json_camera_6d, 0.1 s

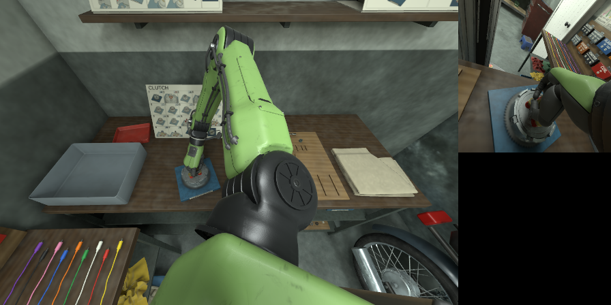R -139 83 695, 0 61 79, -39 73 -56, 0, tips 18 36 107, 19 56 109, 6 44 69, -10 41 62. Base. Head -66 52. Camera 694, 0 -61 -79
{"arm": {"position": [-0.139, 0.083, 0.695], "rotation": [0.921, 0.307, -0.238, -0.389, 0.732, -0.560], "gripper": 0.000, "thumb": [0.018, 0.036, 0.107], "index": [0.019, 0.056, 0.109], "middle": [0.006, 0.044, 0.069], "ring": [-0.010, 0.041, 0.062]}, "base": [0.000, 0.000, 0.000], "head": [-1.153, 0.909]}

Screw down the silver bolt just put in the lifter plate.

{"arm": {"position": [-0.139, 0.083, 0.695], "rotation": [0.921, 0.307, -0.238, -0.389, 0.732, -0.560], "gripper": 0.003, "thumb": [0.019, 0.034, 0.106], "index": [0.018, 0.060, 0.108], "middle": [0.006, 0.044, 0.068], "ring": [-0.010, 0.041, 0.062]}, "base": [0.000, 0.000, 0.000], "head": [-1.152, 0.909]}
